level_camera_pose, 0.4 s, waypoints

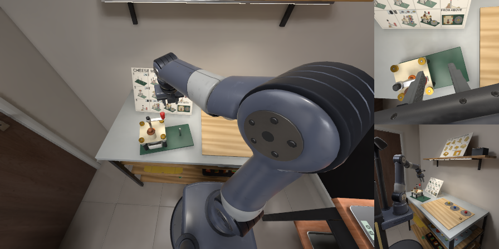R -77 397 448, -9 93 37, 98 0 22, 44. Base. Camera 680, 0 78 62, 100 0 0
R481599362491593537598500522044 B500500500

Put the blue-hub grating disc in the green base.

R507610370501593538600500499051
